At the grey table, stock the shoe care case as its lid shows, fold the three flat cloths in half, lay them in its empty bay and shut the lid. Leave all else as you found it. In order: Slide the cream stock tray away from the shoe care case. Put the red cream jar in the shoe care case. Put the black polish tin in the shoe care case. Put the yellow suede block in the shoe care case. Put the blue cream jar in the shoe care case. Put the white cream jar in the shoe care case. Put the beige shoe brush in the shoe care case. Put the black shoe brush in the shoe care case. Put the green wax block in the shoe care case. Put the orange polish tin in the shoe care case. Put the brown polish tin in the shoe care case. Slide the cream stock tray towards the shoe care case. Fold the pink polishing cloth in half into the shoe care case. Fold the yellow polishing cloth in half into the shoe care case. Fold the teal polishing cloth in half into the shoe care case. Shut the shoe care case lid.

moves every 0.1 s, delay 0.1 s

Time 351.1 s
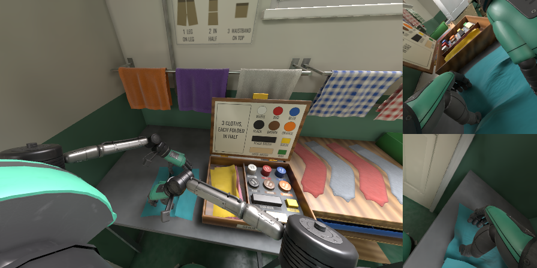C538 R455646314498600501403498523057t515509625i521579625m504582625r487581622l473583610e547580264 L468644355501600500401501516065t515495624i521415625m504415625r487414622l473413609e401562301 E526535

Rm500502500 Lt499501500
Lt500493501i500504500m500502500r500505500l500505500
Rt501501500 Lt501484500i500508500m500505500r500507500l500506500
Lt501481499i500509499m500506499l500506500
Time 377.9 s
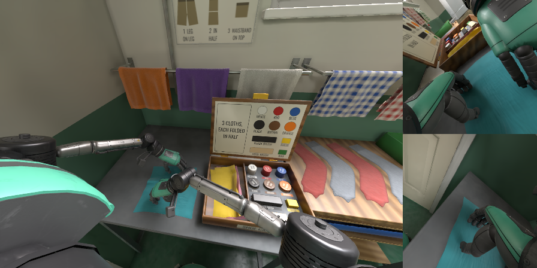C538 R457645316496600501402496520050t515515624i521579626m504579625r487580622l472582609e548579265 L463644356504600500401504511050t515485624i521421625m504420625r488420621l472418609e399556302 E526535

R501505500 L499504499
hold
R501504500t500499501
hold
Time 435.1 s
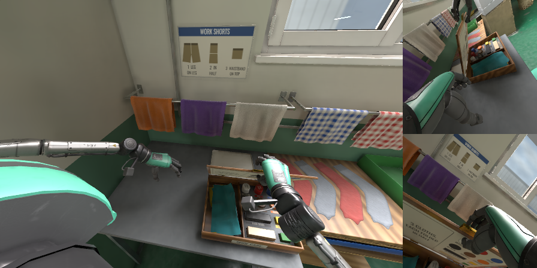C536 R553603330504577564511436576033t515523624i521570625m504571625r488571622l473573609e593597212 L462626345509600501403509479079t515500625i521406626m504406625r487405622l473407608e386537289 E526535

R498519477504496503500
R498520478505497502500e498498468
R497521479505497502500e495499469
R498521480504496502500e491500469
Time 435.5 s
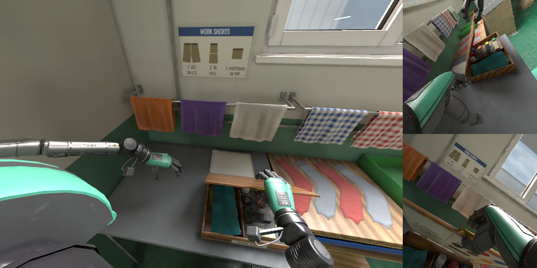C536 R551611320498573569510432572033t515523624i521570625m504571625r488571622l473573609e593597197 L462626345509600501403509479079t515500625i521406626m504406625r487405622l473407608e386537289 E526535

R498522481504496501500e486502470
R498522481505496501500
R498524482505496501500t500502500
R499524484505496500500
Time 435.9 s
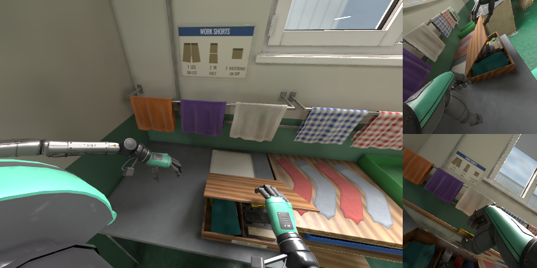C536 R550620312492568573507427568033t515522624i521570625m504571625r488571622l473573609e587598184 L462626345508600501403509479079t515500625i521406626m504406625r487405622l473407608e386537289 E526535

R499520487504496500500e460507477
R498518490502497500500e488500490
R499515492502497500500
R500516492502497499500t500503500
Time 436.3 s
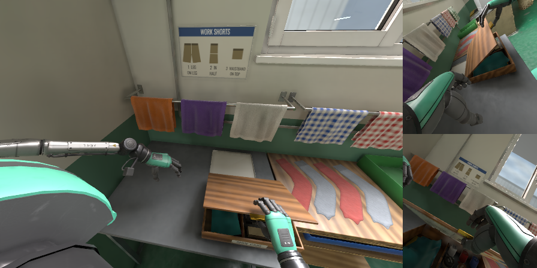C536 R549629306488565575504424565033t515522625i521570625m504571625r488571622l473573609e574600175 L462626345509600501403509479079t515500625i521406626m504406625r487405622l473407608e387537289 E526535

R501517491502498499500
R500516492503498500500
R499514493503497500500
R499510495
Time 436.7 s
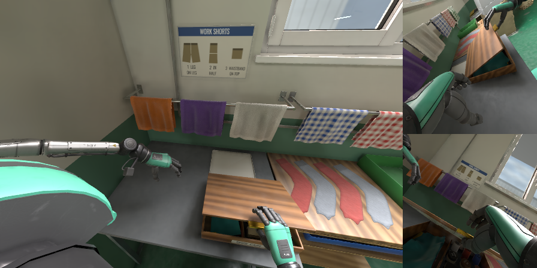C536 R549635303486562578501422562032t515524625i521570625m504571625r488571622l473573609e586595178 L462626345508600501403508479079t515500625i521406626m504406625r487405622l473407608e386537289 E526535

R499507497501499500500
hold
R500501500t500501499
hold
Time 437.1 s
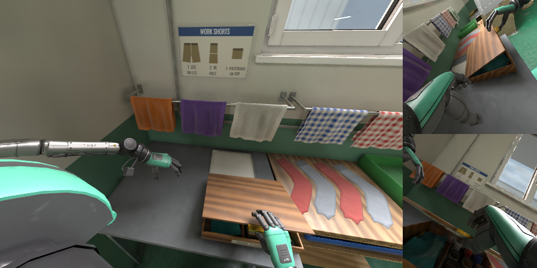C536 R549638302485560578500421561032t515524625i521570625m504571625r488571622l473573609e590594180 L462626345508600501403509479079t515500625i521406626m504406625r487405622l473407608e386537289 E526535

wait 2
R500500499500499499500t500501500
R500501498
R500503497
R500505497501500500500
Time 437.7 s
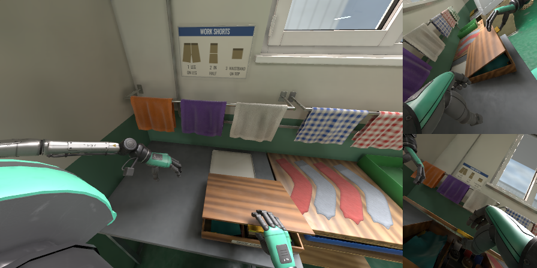C536 R549638301485560578499421561033t515523624i521570625m504571625r488571622l473573609e590594180 L462626345508600501403509479079t515500625i521406626m504406625r487405622l473407608e386537289 E526535

R499506496
R499507496501499499500
R499507496
R500507496
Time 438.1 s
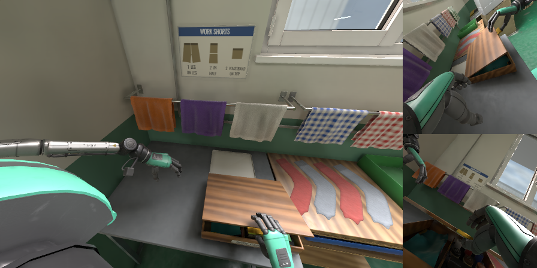C536 R548641300485560579498420560033t515523624i521570625m504571625r488571622l473573609e591594181 L462626345508600501403509479079t515500625i521406626m504406625r487405622l473407608e386537289 E526535

R500508495500500499500
R499509495501500499500
R499510495501499499500t501502500
R499512495501499499500
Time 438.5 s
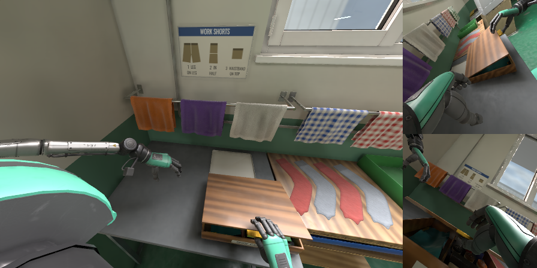C536 R548644298485559579497419559033t515523624i521570625m504571625r488571622l473573609e591594182 L462626345508600501403509479079t515500625i521406626m504406625r487405622l473407608e386537289 E526535

R499513495502499499500
R499513495502500499500
R499512495501500499500
R499510496501499499500
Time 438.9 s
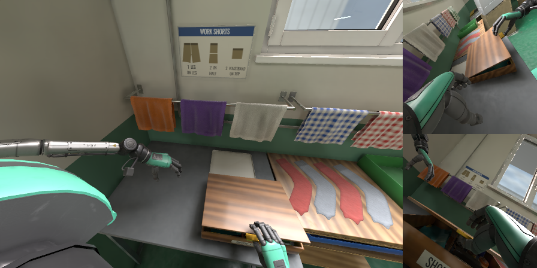C536 R548650296485557581495418557032t515523624i521570625m504571625r488571622l473573609e591595184 L462626345508600501403509479079t515500625i521406626m504406625r487405622l473407608e386537289 E526535

R499509497501499499500
R500508498
R500508498501500499500t500501500
R500507499
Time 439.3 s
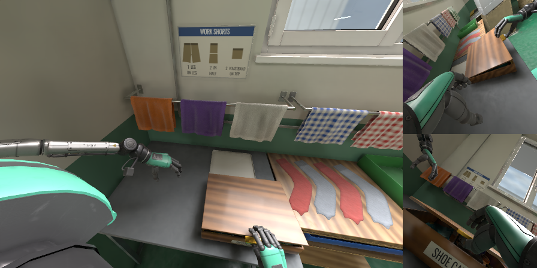C536 R547654294485556581493417556032t515523624i521570625m504571625r488571622l473573609e590596185 L462626345508600501403509479079t515500625i521406626m504406625r487405622l473407608e386537289 E526535

R500505499
R500503499t499502500
hold
R500500500
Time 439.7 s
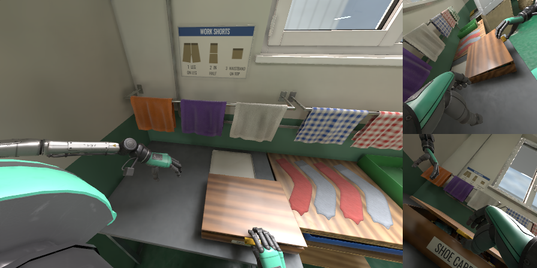C536 R547656294486555582493417555033t515523625i521570625m504571625r488571622l473573609e589597186 L462626345508600501403509479079t515500625i521406626m504406625r487405622l473407608e386537289 E526535

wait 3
R500500500
R500502500
R500503499501499500500t500502499
R500503499
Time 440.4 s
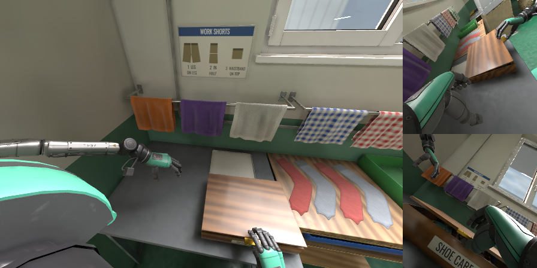C536 R547657294486555582493417555032t515523625i521570625m504571625r488571622l473573609e589597186 L462626345508600501403509479079t515500625i521406626m504406625r487405622l473407608e386537289 E526535

R500503499500500500500
R500503499
R500504499t500501500
R500504499
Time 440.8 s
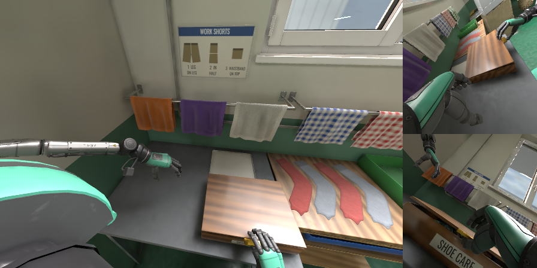C536 R547659294485555582493416554032t515524624i521570625m504571625r488571622l473573609e589598187 L462626345508600501403509479079t515500625i521406626m504406625r487405622l473407608e386537289 E526535

R500503499
R500503499t500501500
R500504500
R500504500
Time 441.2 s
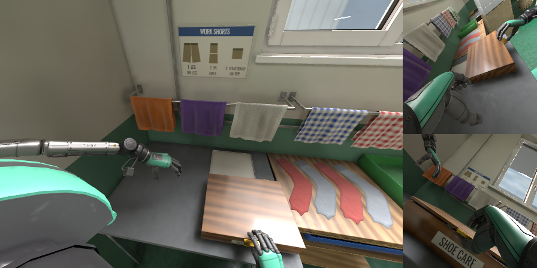C536 R547660293485555582493416554033t515523624i521570625m504571625r488571622l473573609e588598188 L462626345508600501403509479079t515500625i521406626m504406625r487405622l473407608e386537289 E526535

R500503500
R500503500
R500503500e502500504
R500503500e502500504
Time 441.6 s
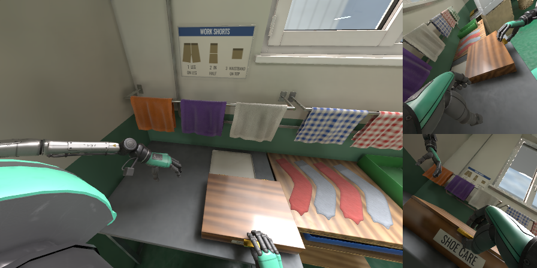C536 R547662293485555582493416554032t515524624i521570625m504571625r488571622l473573609e588599189 L462626345508600501403509479079t515500625i521406626m504406625r487405622l473407608e386537289 E526535

R501504500t500499500
R500504499
R500503500
R500503500
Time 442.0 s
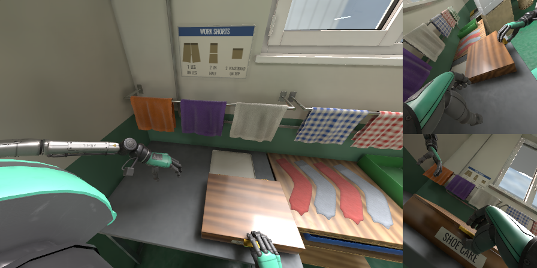C536 R547664293485555582493416554032t515523624i521570625m504571625r488571622l473573609e588599190 L462626345508600501403509479079t515500625i521406626m504406625r487405622l473407608e386537289 E526535

R500504500
R500504500
R500503500
R500503500
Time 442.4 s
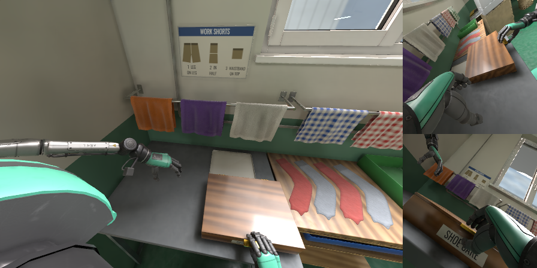C536 R547665293485555582493416554033t515523624i521570625m504571625r488571622l473573609e587600191 L462626345508600501403509479079t515500625i521406626m504406625r487405622l473407608e386537289 E526535

R500504500
R500504500
R500504500
Ri500499501
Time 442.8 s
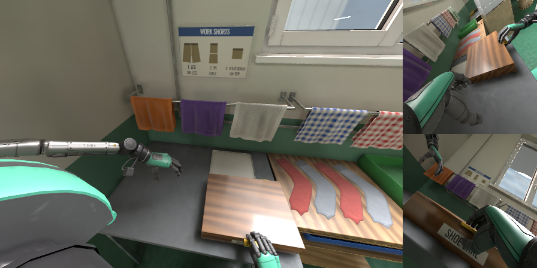C536 R547666294485554583493416554034t515523624i521572625m504572625r488571622l473573609e587600192 L462626345508600501403509479079t515500625i521406626m504406625r487405622l473407608e386537289 E526535

Rm501497500
Ri500497500
Rm501496499
R500501500r500499499 Lt500506500i500494500m500494500r500494500l499493497
R499498499i500496499m500495499 Lt500512498i500488498m500488500r500491500l500493497
R500496496 Lr500492500l500493496
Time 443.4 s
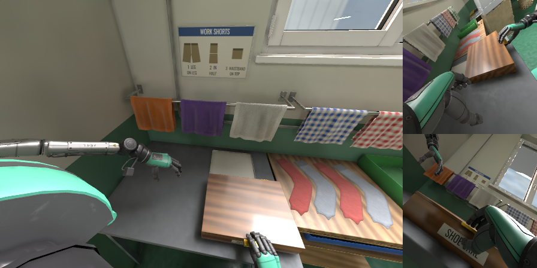C536 R547666294486554583493416554034t515523624i521572626m504572625r488571622l473573609e586600192 L462626345508600501403509479082t515502625i521404626m504405625r487404622l473406607e386537289 E526535

R500495491 Lr500493500l499494497
R501495485 Ll499495497
R504497480i500501500m500501500r500501501
R506496481499500500500t500498500i500504500m500505500r500503501l500502500
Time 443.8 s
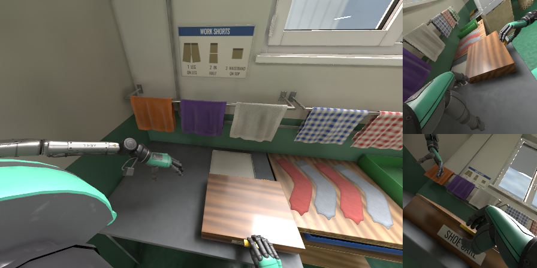C536 R547664290486555582492417555030t515523624i521568625m504568625r488570621l473573609e588598189 L462626345509600501403509479096t515512623i521394624m504394625r487394622l472398604e386537289 E526535

R507491488498499499500
R508485494498499499500t500495500i500506500m500506500r500504500l500505500
R509478497498499499500
R509476498497499499500t500495500i500505500m500505500r500505500l500505500
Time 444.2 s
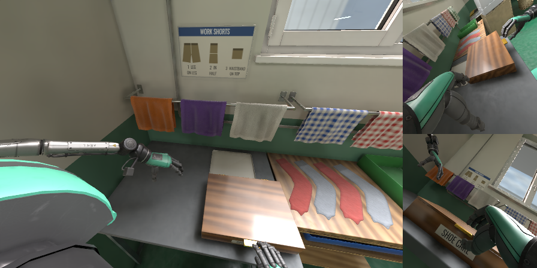C536 R550661284485557581491418556037t515521624i521573625m504573625r488573622l473575610e593593184 L462626345508600501403509479096t515512623i521394624m504394625r487393622l472398604e386537289 E526535

R509476498497499498500t500496500i500504500m500504500r500505500l500504500
R509477499497500499500t500495500i500505500m500505500r500505500l500504500
R509477500496500499500t500494500i500506500m500506500r500506500l500505500
R508477501496499499500m500504500r500504500
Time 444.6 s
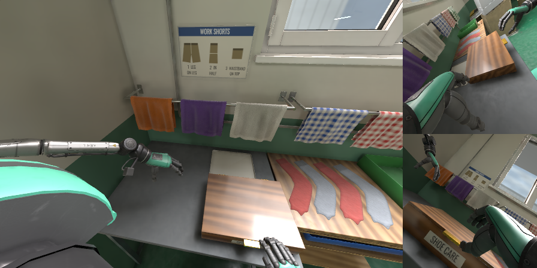C536 R554651283486561578489421560048t515516624i521578625m504578625r488579622l472581610e600585180 L462626345508600501403509479096t515512623i521394624m504394625r487393622l472398604e386537289 E526535

R508477502496499499500t500493500i500507500m500507500r500507500l501504500
R509478502496500499500t500496500i500503500m500503500r500503500l500503500
R508479501496500500500t500492500i500507500m500508500r500508500l501504499e509482493
R508480501496499500500t501497500i500503500m500503500r500503500l500504499e508483494
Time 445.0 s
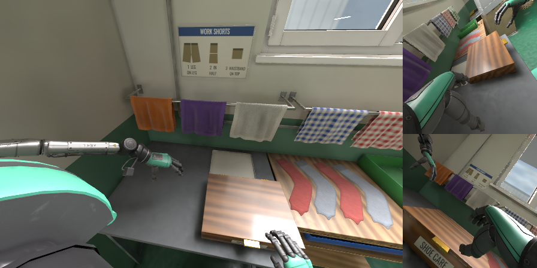C536 R558641284486566574487425565062t514509624i521585625m504585625r488586622l473587610e605577177 L462626345508600501403509479096t515512623i521394624m504394625r487393622l472398604e386537289 E526535

R507481502496499499500t501493500i500508500m500508500r500507500l500508498e509483497
R507483502497499499500t500497500i500503500m500503500r500502500l499504499
R507484501t500492500i500507500m500507500r500507500l500506498
R507485501498500500500t500497500i500502500m500502500r500503500l500502499
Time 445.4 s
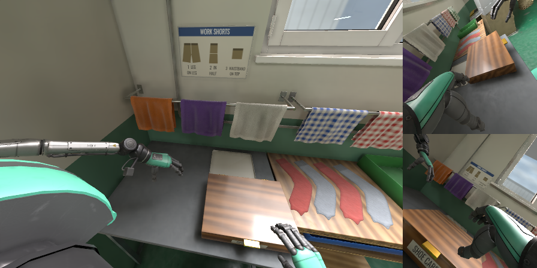C536 R561634284486570570486429569075t515502624i521592625m504592625r488592622l473594608e609570175 L462626345508600501403509479096t515512623i521394624m504394625r487393622l472398604e386537289 E526535

R506486500498500500500t500494500i500506500m500506500r500507500l500506497
R506486500t500497500m500503500r500504500l500503499
R506487501499500499500t500494500i500506500m500506500r500506500l500505498
R506488501498500499500t500497500
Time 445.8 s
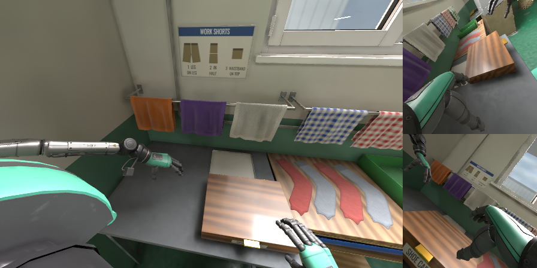C536 R564628284486572568486431571087t515496624i522598625m504597625r488598622l472598605e612563175 L462626345508600501403509479096t515512623i521394624m504394625r487393622l472398603e386537289 E526535

R506488501498499500500t500496499i499504500m500505500r500504499l500503498
R506490500t500497499i499503500m500504500r500504499l500503498
R505490501499500500500t500496499i500503499m500504500r500504500
R504492501498500499500t500496499i500502499m500504500r500504500l499505497
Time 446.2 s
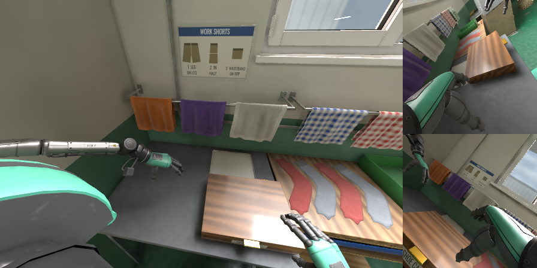C536 R567623285486574566485432572096t515491624i521604625m504603625r487603621l473600605e615557176 L462626345508600501403509479096t515512623i521394624m504394625r487393622l472398603e386537289 E526535

R503494500r500502500
R502496500m500501500
hold
hold
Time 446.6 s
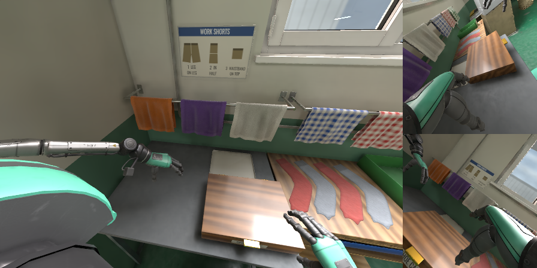C536 R568620285486575565484434573096t515488623i521602625m504606625r487607621l473601604e616553177 L462626345508600501403509479096t515512623i521394624m504394625r487393622l472397603e386537289 E526535

Rl499503498
hold
hold
hold
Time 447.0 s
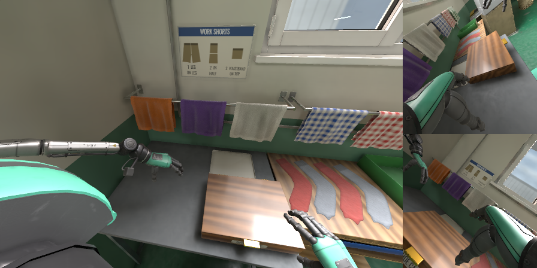C536 R568620285486575565484434573096t515488623i521602625m504606625r487607621l473601604e616553177 L462626345508600501403509479096t515512623i521394624m504394625r487393622l472397603e386537289 E526535

hold
hold
hold
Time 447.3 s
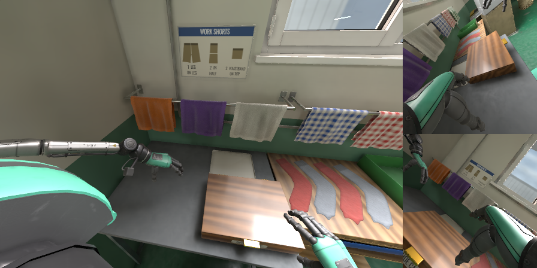C536 R568620285486575565484434573096t515488623i521602625m504606625r487607621l473601604e616553177 L462626345508600501403509479096t515512623i521394624m504394625r487393622l472397603e386537289 E526535

hold
hold
hold
hold
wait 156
done
